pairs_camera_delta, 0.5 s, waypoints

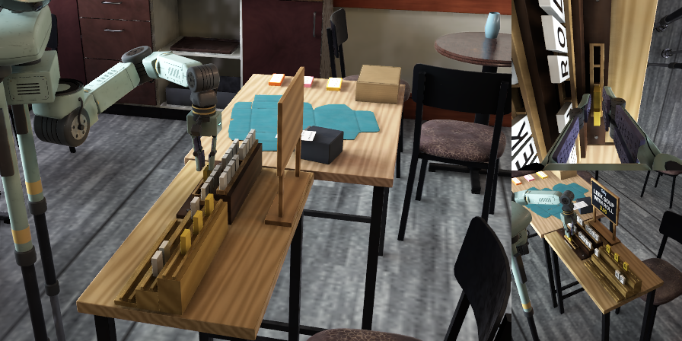R -138 -21 1845, 0 90 43, -97 -10 21, 19. Base. Camera 852, 0 -90 -43

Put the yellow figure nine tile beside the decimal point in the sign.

position x=+2 y=-16 z=-98 | base forward=+0 left=+0 turn_left=+0.0
